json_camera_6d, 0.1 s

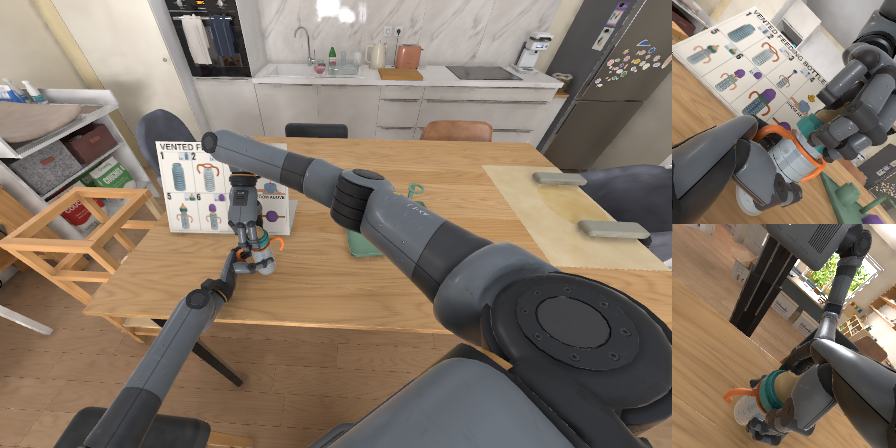R -213 33 646, 0 72 70, -2 70 -72, 52, tips 17 12 123, 27 81 125, 6 80 125, -14 42 56. L -208 83 700, 85 -27 45, 51 61 -61, 45, tips 17 -15 124, 26 -76 125, 6 -77 124, -15 -78 121. Head -30 45. Camera 619, 0 -71 -70
{"right": {"position": [-0.213, 0.033, 0.646], "rotation": [1.000, 0.013, -0.008, -0.015, 0.698, -0.716], "gripper": 0.052, "thumb": [0.017, 0.012, 0.123], "index": [0.027, 0.081, 0.125], "middle": [0.006, 0.080, 0.125], "ring": [-0.014, 0.042, 0.056]}, "left": {"position": [-0.208, 0.083, 0.700], "rotation": [0.107, -0.746, -0.657, 0.512, 0.608, -0.607], "gripper": 0.045, "thumb": [0.017, -0.015, 0.124], "index": [0.026, -0.076, 0.125], "middle": [0.006, -0.077, 0.124], "ring": [-0.015, -0.078, 0.121]}, "head": [-0.521, 0.780]}

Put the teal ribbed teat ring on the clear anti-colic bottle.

{"right": {"position": [-0.213, 0.037, 0.650], "rotation": [1.000, 0.014, -0.007, -0.015, 0.698, -0.716], "gripper": 0.037, "thumb": [0.018, 0.026, 0.122], "index": [0.026, 0.074, 0.125], "middle": [0.006, 0.074, 0.124], "ring": [-0.013, 0.042, 0.056]}, "left": {"position": [-0.207, 0.084, 0.700], "rotation": [0.106, -0.747, -0.656, 0.512, 0.607, -0.608], "gripper": 0.030, "thumb": [0.021, -0.054, 0.113], "index": [0.025, -0.054, 0.119], "middle": [0.006, -0.065, 0.121], "ring": [-0.016, -0.073, 0.121]}, "head": [-0.519, 0.780]}
